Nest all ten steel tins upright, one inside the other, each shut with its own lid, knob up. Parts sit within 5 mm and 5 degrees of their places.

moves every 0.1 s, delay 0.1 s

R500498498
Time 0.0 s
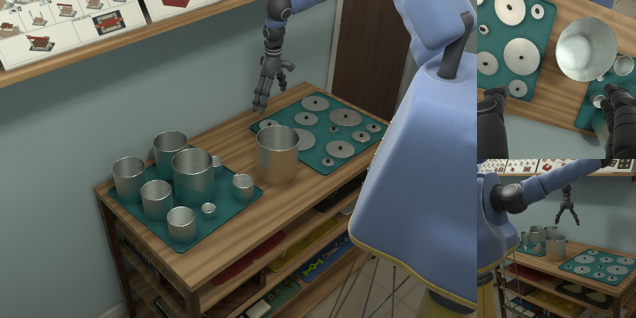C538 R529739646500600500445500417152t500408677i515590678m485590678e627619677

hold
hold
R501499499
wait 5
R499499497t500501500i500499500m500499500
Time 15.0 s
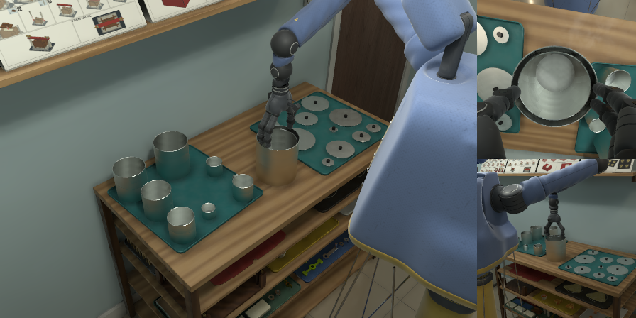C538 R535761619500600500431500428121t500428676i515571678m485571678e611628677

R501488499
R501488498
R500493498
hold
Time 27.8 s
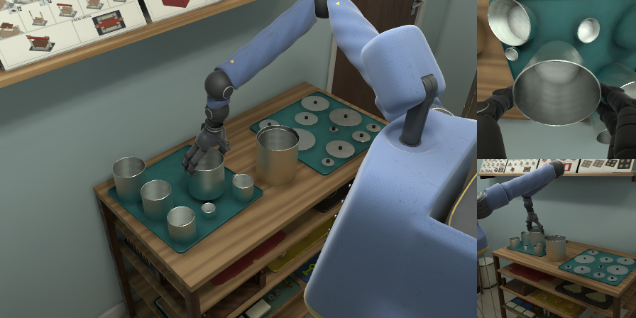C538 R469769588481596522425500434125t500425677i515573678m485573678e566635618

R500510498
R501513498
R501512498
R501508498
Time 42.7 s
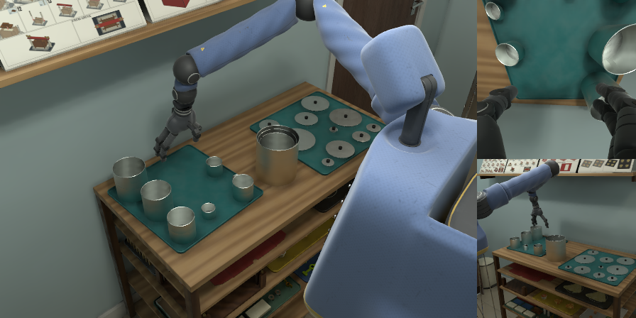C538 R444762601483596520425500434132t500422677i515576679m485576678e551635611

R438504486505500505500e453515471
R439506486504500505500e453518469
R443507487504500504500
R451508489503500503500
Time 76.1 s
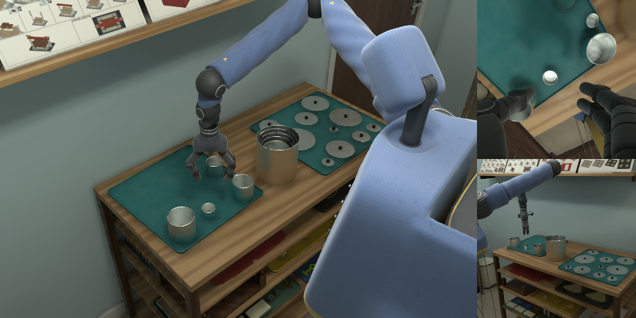C538 R473765560501600500600499509074t500451676i515548678m485547678e559633614

R456513455500494501500e448512471
R459518458500495501500e451514470
R464521462500496501500e457518473
R477522475499497501500e472519483
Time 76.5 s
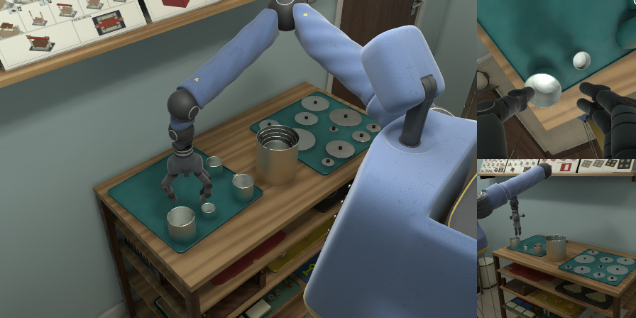C538 R455772543501600500598499518074t500451676i515548678m485547678e535638601

R490520488e486518494
R499512498500500501500
hold
hold
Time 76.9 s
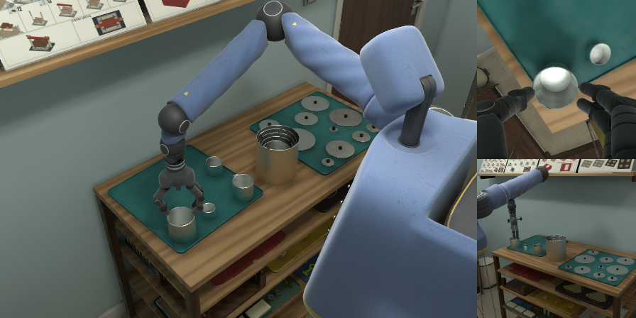C538 R450779539500600500598500519074t500451676i515548678m485547678e527644597

R500499498
hold
hold
hold
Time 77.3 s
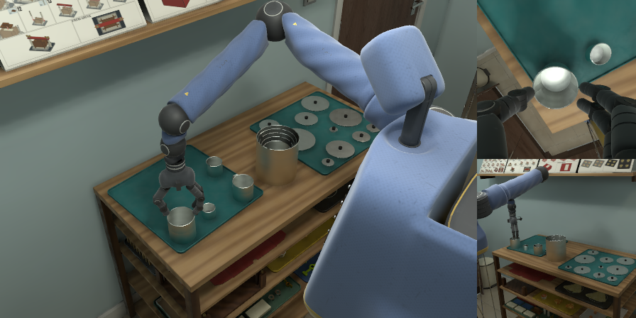C538 R450779538500600500598500519074t500451676i515548678m485547678e527644597

R500500500
hold
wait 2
R501503497
R502507496
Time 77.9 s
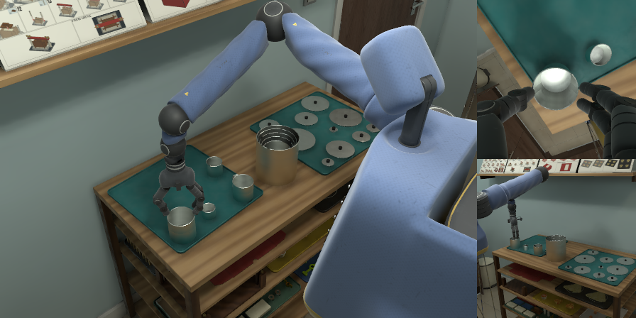C538 R450779539500600500598500519074t500451676i515548678m485547678e527644597

R501509496
R500507497
hold
hold
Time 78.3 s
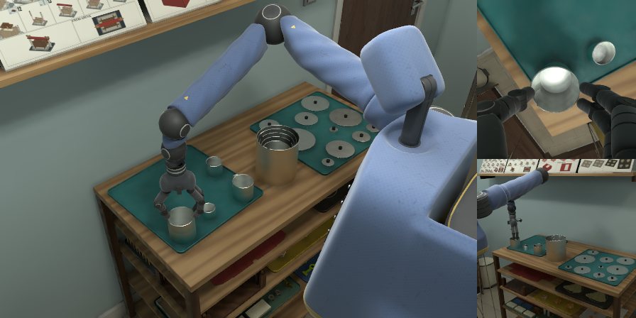C538 R450783538500600500598500519074t500451676i515548678m485547678e526646597

R501499499t500499500
hold
Rt500504500i500496500m500496500
Rt500512500i500488500m500488500
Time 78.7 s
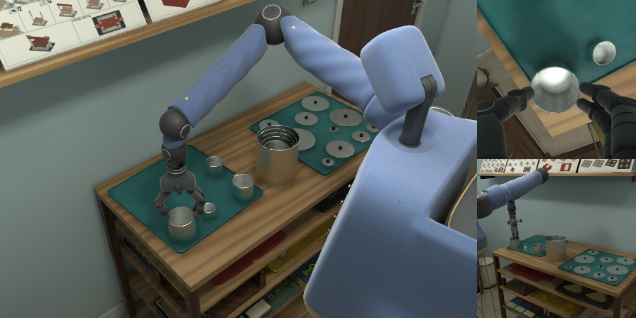C538 R450783538500600500598500519074t500451676i515548678m485547678e526647597

Ri500488500
Rt500501500i500499500m500499500
Rt500504499i500499499m500498499
Rt500506499i500497499m500496499
hold
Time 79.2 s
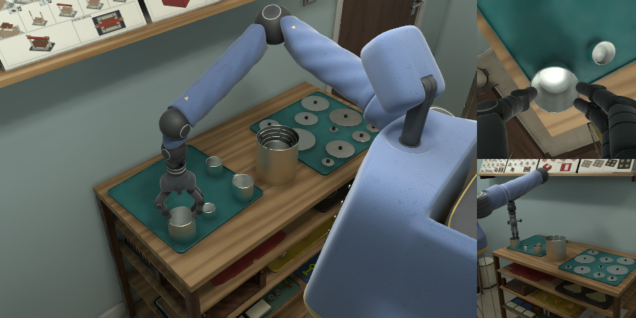C538 R450783538500600500598500519063t500456677i515542678m485542678e526646597

hold
R500501499t500513498i500491499m500490499
Rt500525494i500482497m500482497
R500499499t500533490i500475494m500475494
R501495499
R501489499
R502482500
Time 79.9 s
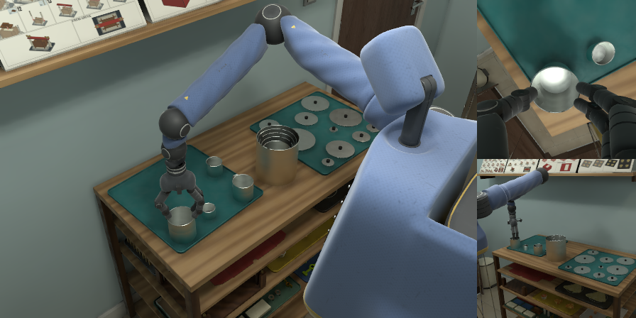C538 R450782538500600500598500519063t500456676i515542678m485542678e526646597

R508476506500498500500
R516471514500496500500
R524469523500494500500e531477517
R530469528500492500500e538475519
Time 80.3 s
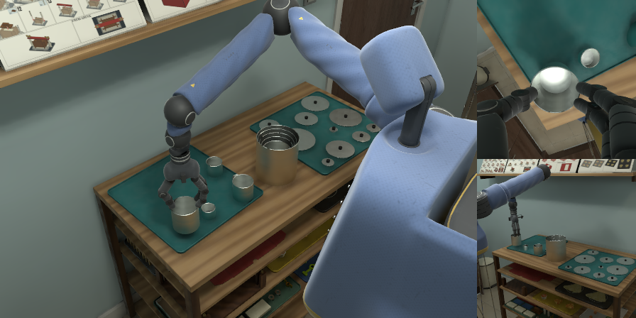C538 R455772542500600500597500523063t500456676i515542678m485542678e532640600

R533470532500490500500
R534472533500488499500
R534473533500487499500
R534475533501487499500e546482518
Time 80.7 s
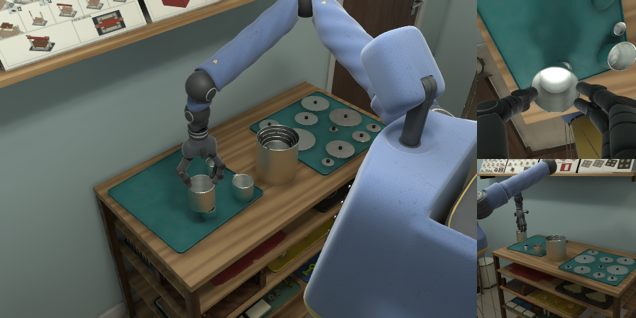C538 R469760556500600499592501538063t500456676i515542678m485542678e550630608

R535475534501486500500e547483516
R536475534500486500500e549485515
R536476533500485499500e550488514
R535477534500485499500e549489511
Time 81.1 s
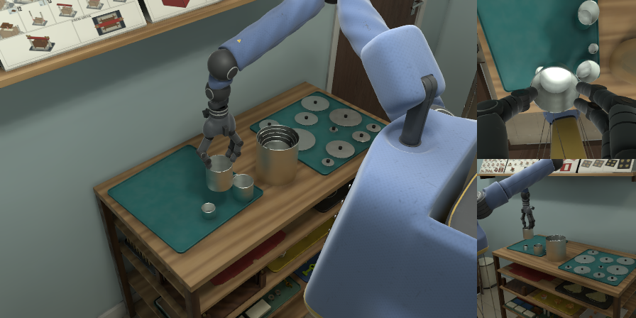C538 R484750571499600499583501556063t500456676i515542678m485542678e571622615

R535477535501485499500
R535476534501485500500
R536478534501485500500
R537478535500485499500e550496506
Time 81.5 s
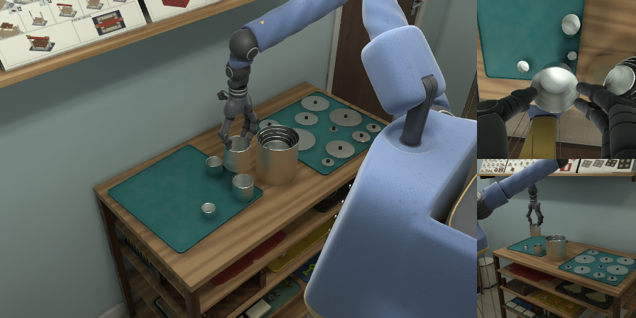C538 R500741586499600500568501573063t500456676i515542678m485542678e593618620

R536479535500485499500e549496503
R536480535501486499500e548498502
R537481536501486499500e548502502
R537482536501487499500e547504502
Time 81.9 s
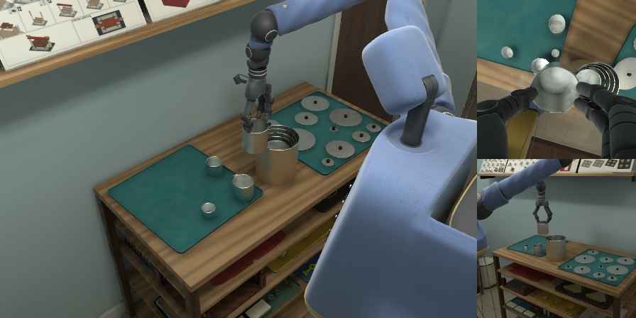C538 R516733601499600499551501586063t500457676i515542678m485542678e615616621

R536487535501488499500e544508502
R534492533501490499500e539510501
R527500527501493499500e530512502
R520508519501495499500e520512503
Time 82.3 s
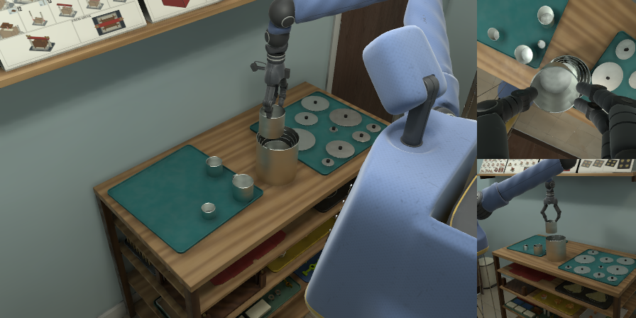C538 R531729616499600499535501593063t500457676i515542678m485542678e635619621

R511513510e509511504
R504514503e502509504
R500508499
hold
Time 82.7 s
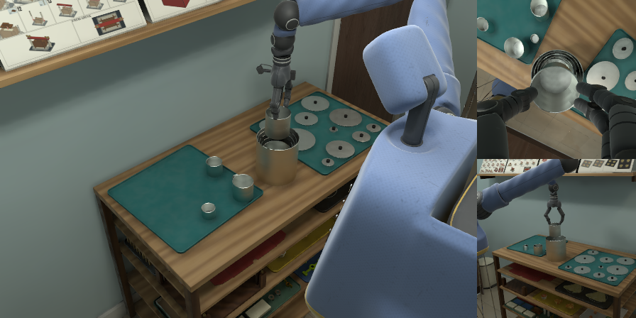C538 R535735620500600500532500595063t500457676i515542678m485542678e640623623

R500498498
hold
R500499498
R500505497
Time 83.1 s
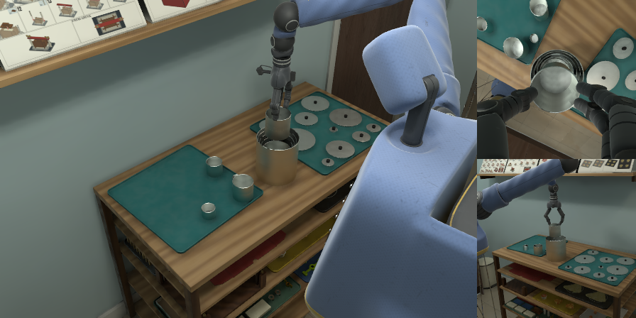C538 R535735620500600500532500595063t500457676i515542678m485542678e639623623

R500513497
R500521497
R500526498
R500528498e497514506
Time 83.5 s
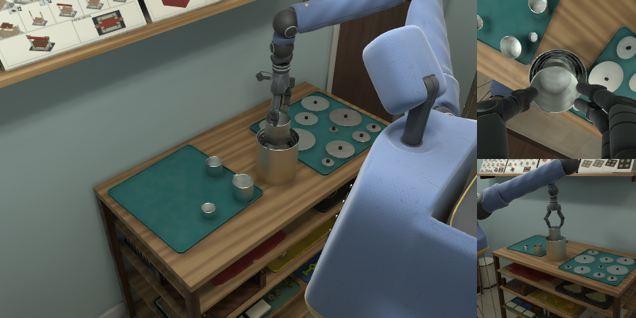C538 R535742619501600500533500595063t500457676i515542678m485542678e638626624

R501528498500500501500e499515506
R501524498e500520507
R501520498e502527509
R500523498e499524508
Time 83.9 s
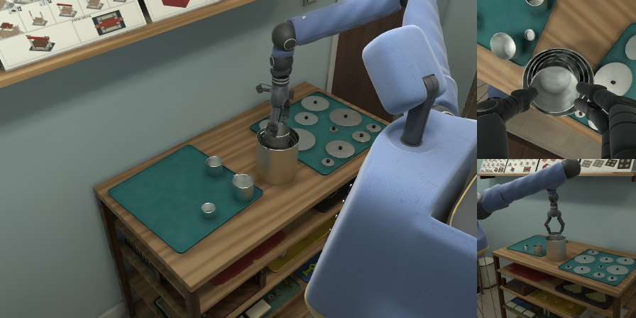C538 R535753619500600500532500595063t500457676i515542678m485542678e636632626

R500528499
R499531498
R500530498e498530508
R500525498e500528507
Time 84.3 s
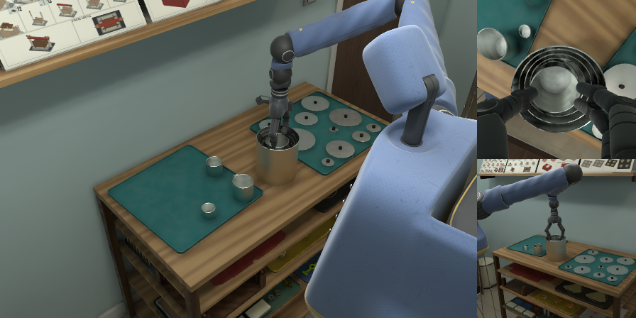C538 R534767619500600500532500595063t500457676i515542678m485542678e634640629

R501518499
R500507499
R500501498
hold
